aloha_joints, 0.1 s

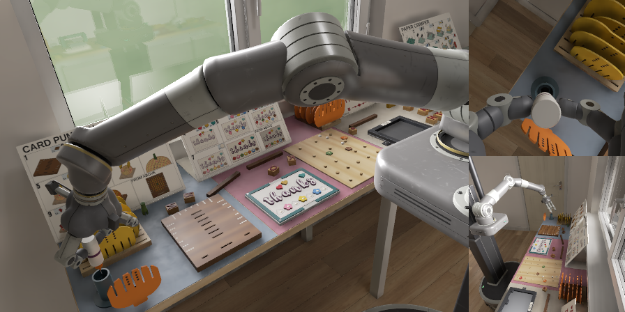R joints -86 65 -37 60 15 51 97, 413 723 159, 32 22 -92, 58 -82 1, 25, tips 0 -27 158, 30 107 171, 0 22 160, -30 111 168. Torso joints 781. Base. Camera -277 681 701, 78 -37 -51, -48 -87 -10
[-1.503, 1.138, -0.652, 1.053, 0.260, 0.891, 1.695, 0.17, 0.000, -0.027, 0.158, 0.030, 0.107, 0.171, 0.000, 0.022, 0.160, -0.030, 0.111, 0.168, 0.781, 0.000, 0.000, 0.000]

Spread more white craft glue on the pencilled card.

[-1.502, 1.133, -0.648, 1.063, 0.267, 0.877, 1.695, 0.07, 0.000, -0.025, 0.157, 0.030, 0.111, 0.168, 0.000, 0.017, 0.158, -0.030, 0.112, 0.167, 0.781, 0.000, 0.000, 0.000]
